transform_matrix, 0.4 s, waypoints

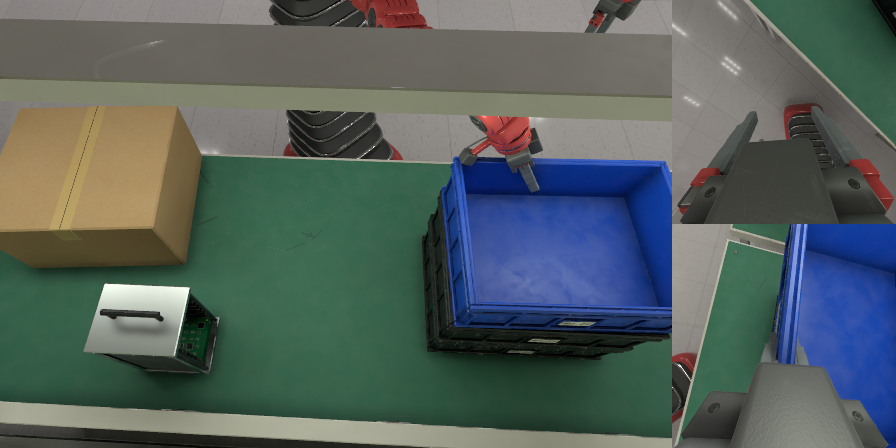R 790 -213 1118, 45 35 -82, 74 -66 12, 15. L 655 170 1143, 0 0 -100, 0 -100 0, 80. Camera 873 -813 1843, -34 30 -89, 67 74 -1
right matrix: 0.506 0.738 0.446 0.790 0.662 -0.664 0.347 -0.213 0.552 0.120 -0.825 1.118; gripper: 0.015
left matrix: 1.000 0.000 -0.002 0.655 0.000 -1.000 0.001 0.170 -0.002 -0.001 -1.000 1.143; gripper: 0.080

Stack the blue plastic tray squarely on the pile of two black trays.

right matrix: 0.506 0.753 0.421 0.790 0.666 -0.651 0.364 -0.211 0.548 0.096 -0.831 1.118; gripper: 0.045
left matrix: 1.000 0.001 -0.002 0.654 0.001 -1.000 0.001 0.171 -0.002 -0.001 -1.000 1.144
